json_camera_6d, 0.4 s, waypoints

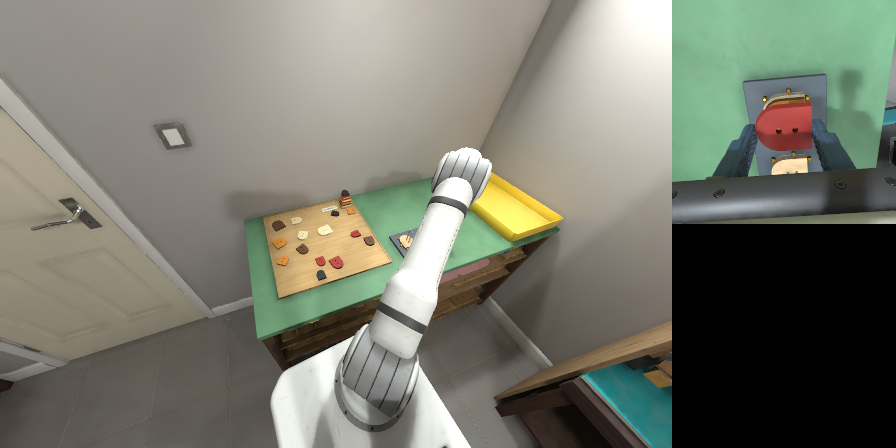R 438 -29 949, 0 71 71, 34 66 -66, 55. Base. Head -25 45. Camera 1578, 0 -71 -71
{"arm": {"position": [0.438, -0.029, 0.949], "rotation": [0.939, -0.244, 0.242, 0.344, 0.663, -0.665], "gripper": 0.055}, "base": [0.000, 0.000, 0.000], "head": [-0.434, 0.785]}

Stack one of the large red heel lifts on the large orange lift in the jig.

{"arm": {"position": [0.421, -0.019, 0.949], "rotation": [0.939, -0.244, 0.242, 0.344, 0.663, -0.665], "gripper": 0.047}, "base": [0.000, 0.000, 0.000], "head": [-0.435, 0.785]}
